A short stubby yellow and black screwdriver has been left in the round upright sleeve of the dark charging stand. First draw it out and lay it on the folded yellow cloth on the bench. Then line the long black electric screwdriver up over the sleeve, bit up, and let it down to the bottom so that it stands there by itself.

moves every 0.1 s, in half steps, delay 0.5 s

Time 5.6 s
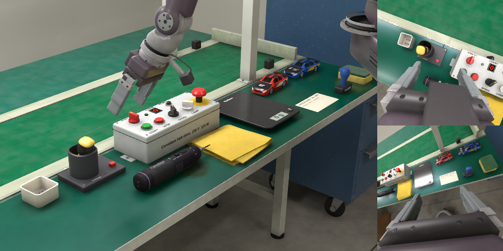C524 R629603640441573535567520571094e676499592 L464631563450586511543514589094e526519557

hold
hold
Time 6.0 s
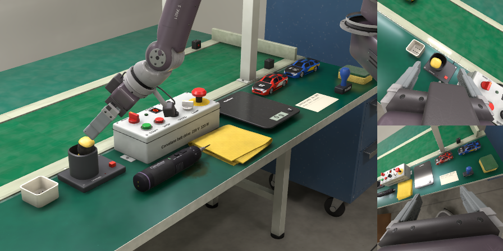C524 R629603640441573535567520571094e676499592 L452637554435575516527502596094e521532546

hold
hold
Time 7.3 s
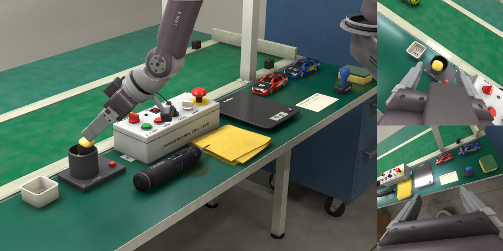C524 R629603640441573535567520571094e676499592 L449638553432571517524500597071e520535545

L491514504
L494506501
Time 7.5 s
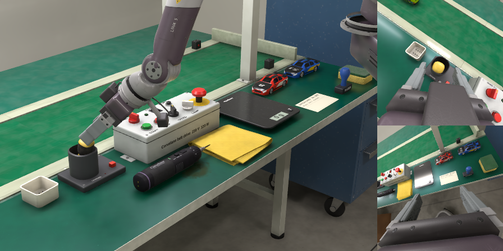C524 R629603640441573535567520571094e676499592 L447642553432571517524500597064e519538545

L497502501
L500500500
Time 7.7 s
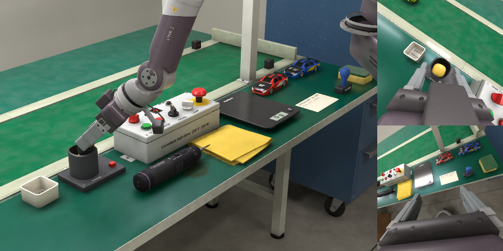C524 R629603640441573535567520571094e676499592 L445645553431570517524500597064e518543545

hold
hold
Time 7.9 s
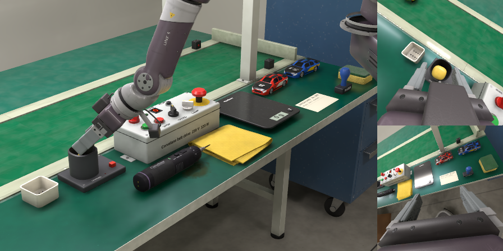C524 R629603640441573535567520571094e676499592 L443647553431570517524500597064e518546545

L503498499500500500460
L503498499500500500460
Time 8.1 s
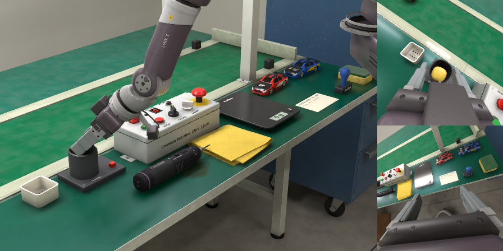C524 R629603640441573535567520571094e676499592 L442648554431570517524500597064e517548546

L503498499500500500460
L503498499500500500490
L501492498500500500490
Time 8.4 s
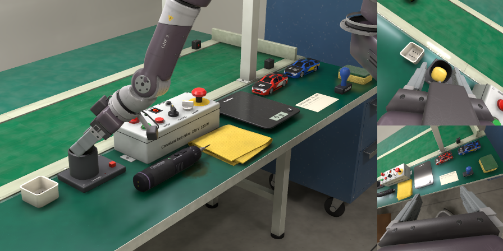C524 R629603640441573535567520571094e676499592 L442648554431570517524500597064e517548546

L501486498500500500490
L502470501
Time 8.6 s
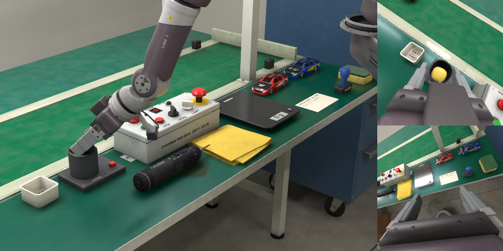C524 R629603640441573535567520571094e676499592 L442648554431570517524500597059e517548546

L502452501
L502436501
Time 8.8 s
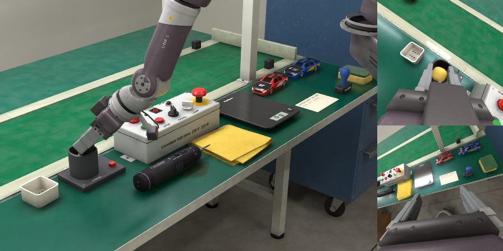C524 R629603640441573535567520571094e676499592 L442648554431570517524500597036e517548546

L503428499
L503434499
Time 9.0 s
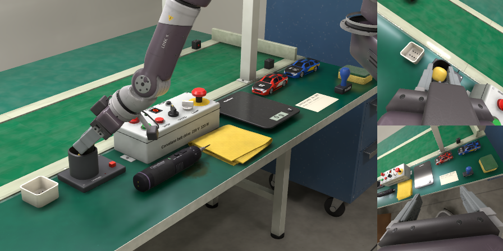C524 R629603640441573535567520571094e676499592 L442648554431570517524500597036e517548545

L500452500
L500472500
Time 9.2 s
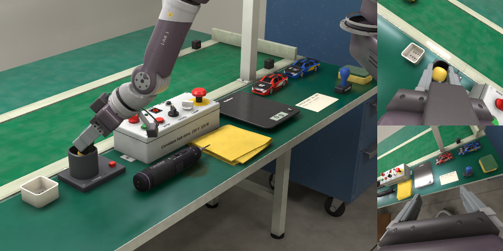C524 R629603640441573535567520571094e676499592 L442646554431570517524500597036e518545546

hold
hold
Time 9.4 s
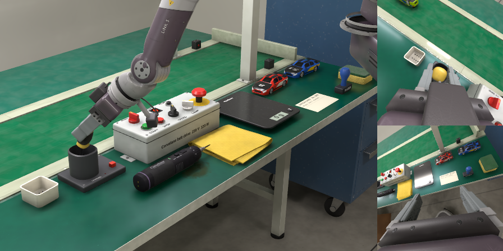C524 R629603640441573535567520571094e676499592 L442641554431570517524500597036e518539546

hold
hold
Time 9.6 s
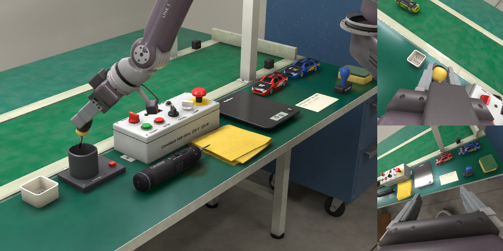C524 R629603640441573535567520571094e676499592 L442632554431570517524500597036e520533546

L511496505497504498500
L522494509493508496500
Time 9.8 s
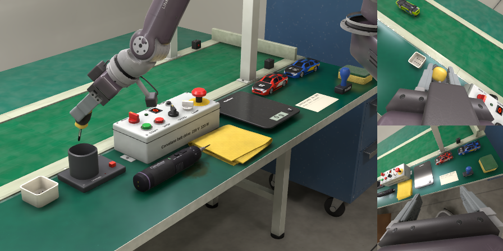C524 R629603640441573535567520571094e676499592 L442629554431570517524500597036e520530546

L541490518487514490500
L560490528482522484500
L580490538473530479500
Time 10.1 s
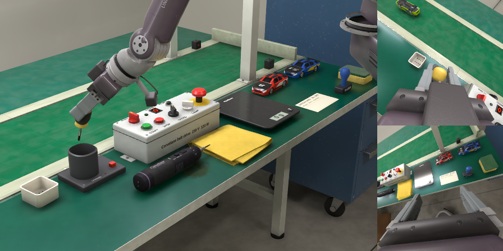C524 R629603640441573535567520571094e676499592 L442629554431570517524500597036e520530546

L595490545467538477500
L603492550464542478500
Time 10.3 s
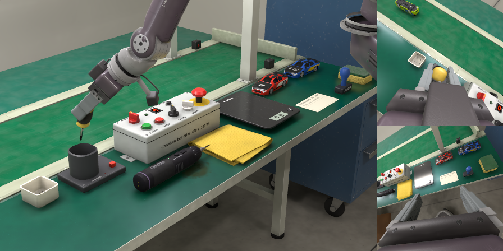C524 R629603640441573535567520571094e676499592 L443628554432572517526501597036e521530546

L604496548464544478500
L592498541467540482500
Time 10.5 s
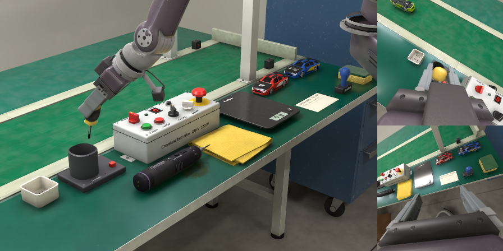C524 R629603640441573535567520571094e676499592 L448627557437576517532505595036e522526547

L581502536472536485500
L579504535472538488500
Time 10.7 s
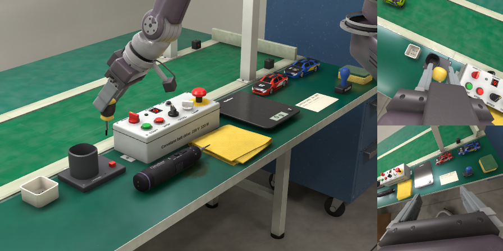C524 R629603640441573535567520571094e676499592 L457627561445582516544512589036e524521550

L585506537470544488500
L590508537467548489500
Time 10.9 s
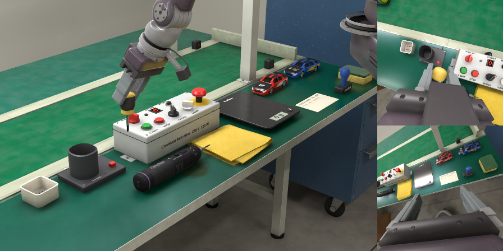C524 R629603640441573535567520571094e676499592 L468626567455588512559519578036e528515555

L587512538464550489500
L581514536465552492500
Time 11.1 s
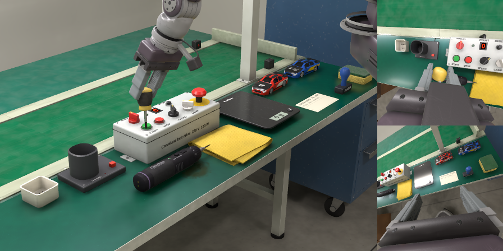C524 R629603640441573535567520571094e676499592 L477626571462592508571524566036e532512560

L576516533466554493500
L573518531467554496500
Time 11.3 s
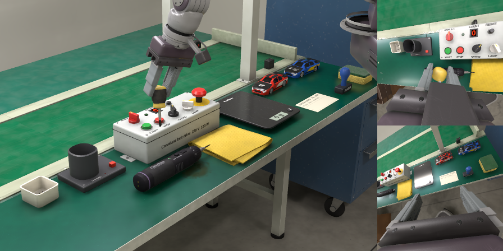C524 R629603640441573535567520571094e676499592 L485626575467594503581527552036e536512564

L566520530468552499500
L562522529469552500500
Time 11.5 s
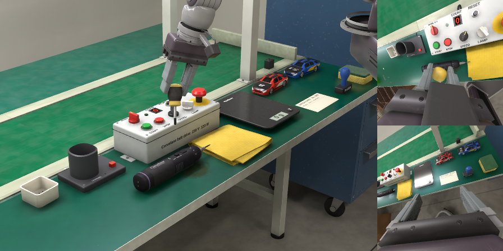C524 R629603640441573535567520571094e676499592 L495628579471595496590529532036e542511569

L559526527469554500500
L553528524470554503500
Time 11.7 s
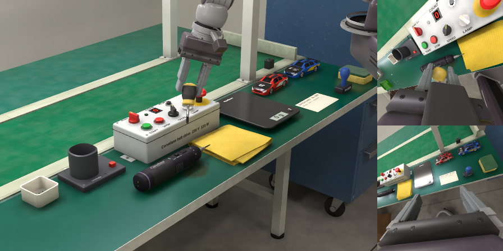C524 R629603640441573535567520571094e676499592 L503629584471595489595530509036e547512574

L548530525472554504500
L546534524474554505500
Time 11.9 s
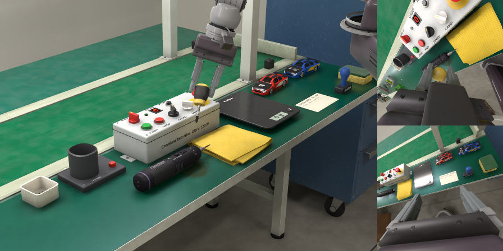C524 R629603640441573535567520571094e676499592 L511632587470594483595528486036e551514579

L542538524474556507500
L540542523476556509500
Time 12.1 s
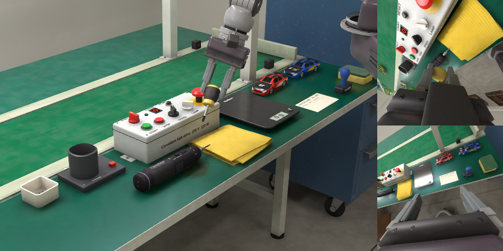C524 R629603640441573535567520571094e676499592 L517634591466591478590525464036e556517585

L537548523478556510500
L532554520479552511500
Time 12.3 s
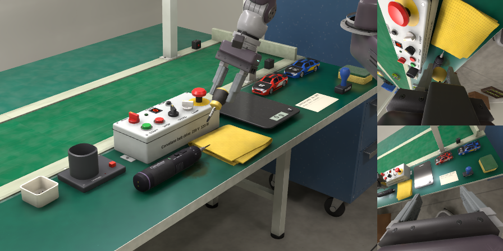C524 R629603640441573535567520571094e676499592 L521637593461589476583522448036e560520590

L525556516484544511500
Re499500502 L517552511490532508500e531566491
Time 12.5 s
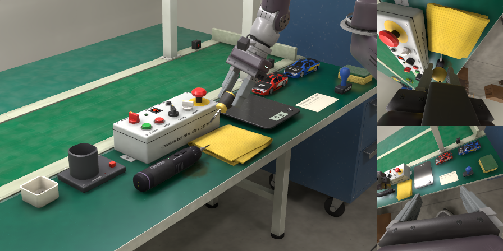C524 R629603640441573535567520571094e676499592 L528642597453585475565515426036e564525595

L508538503496516502500
L504524498
